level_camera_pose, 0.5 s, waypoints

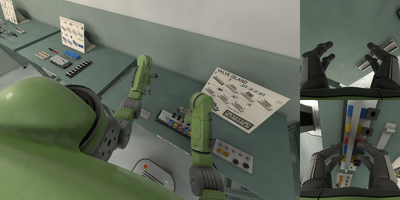R 230 664 278, 0 100 1, 35 -1 94, 34, tips 18 -25 147, 18 25 146, -18 26 147, -18 -25 147. L -33 675 576, 0 100 0, 16 0 -99, 85, tips 18 50 146, 18 -51 147, -18 -50 147, -18 50 147. Base. Camera 775, 0 82 57, 100 0 0
R558666319500600501535499594034t500500500i500500500m500500500r500500500 L492669394500600500516500401085t500500500i500500500m500500500r500500500 B500500500

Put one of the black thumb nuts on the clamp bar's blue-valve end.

R577663305498600498437500577034m500499499
